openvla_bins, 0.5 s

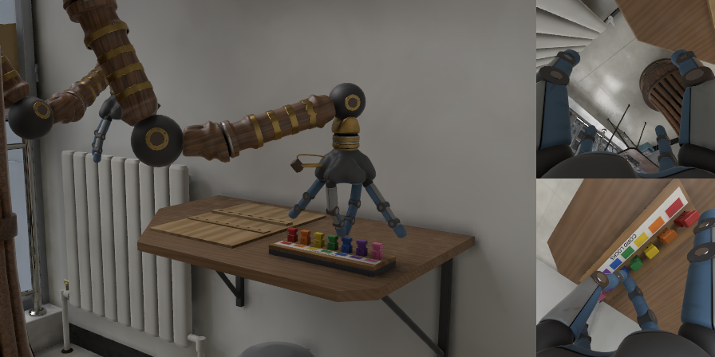R 170 111 1443, 0 99 17, 62 -13 77, 0, tips 0 -10 180, 141 0 163, 1 6 179, -141 0 162. L -454 -79 2000, 0 99 17, 88 8 -47, 195, tips 0 110 179, 110 0 179, 0 -110 179, -110 0 179. Camera 432, 0 -99 -17

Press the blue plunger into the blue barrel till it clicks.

130 145 129 128 128 128 1 128 128 128 128 128 128 128 128 128 128 128 128 127 128 129 128 128 128 255 128 128 128 128 128 128 128 128 128 128 128 128
